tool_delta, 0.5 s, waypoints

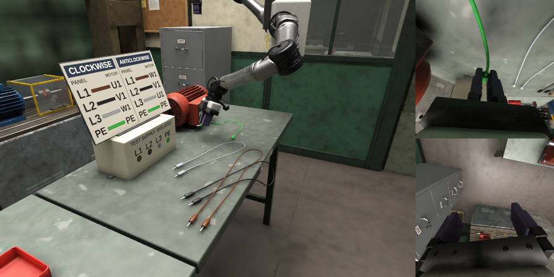R -69 -54 1935, 0 100 0, -12 0 -99, 94. L -17 426 1124, -35 92 -19, 47 0 -88, 13. Camera 1374, 0 41 91, 100 0 0

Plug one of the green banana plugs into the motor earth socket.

R500500500500500500500 L537483475526500560487
